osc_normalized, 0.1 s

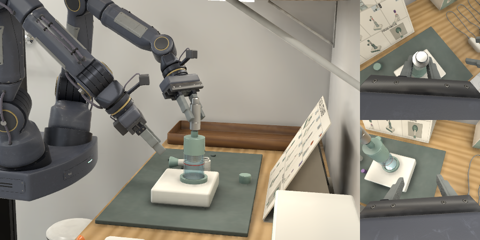R 494 -235 998, 60 29 -74, 43 -90 0, 74. L 548 -62 1042, 52 -39 -76, -59 -81 0, 29. Base. Camera 896 -1514 1343, -25 94 -21, 96 26 1

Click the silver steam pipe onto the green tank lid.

[0.000, 0.000, 0.000, 0.000, 0.000, 0.000, -0.35, 0.001, 0.001, -0.020, 0.000, 0.000, 0.000, 0.65, 0.000, 0.000, 0.000]
